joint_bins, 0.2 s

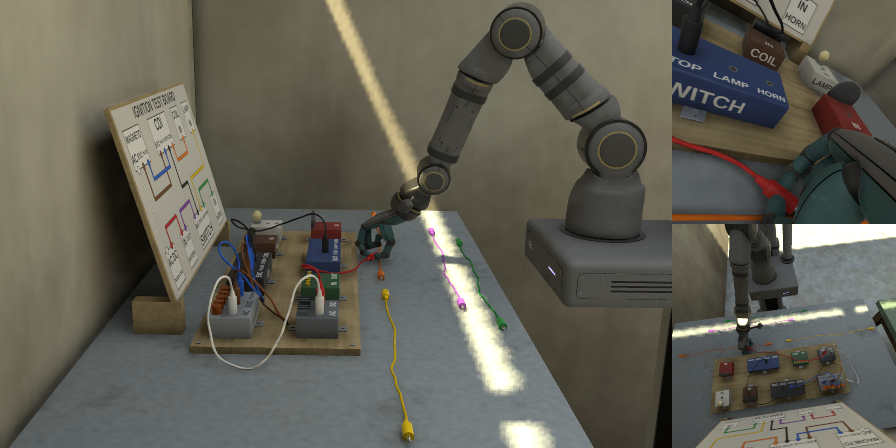R joints 7 34 -14 125 -14 -18 39, 473 -132 3, 11 16 -98, 81 -58 0, 2, tips 16 28 90, 16 47 92, 5 38 53. Torso joints 521. Base. Camera 536 1353 470, 1 -97 -26, -100 -1 1

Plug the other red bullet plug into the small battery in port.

129 122 129 130 127 132 128 0 128 128 128 128 128 128 128 128 128 128 128 128 128
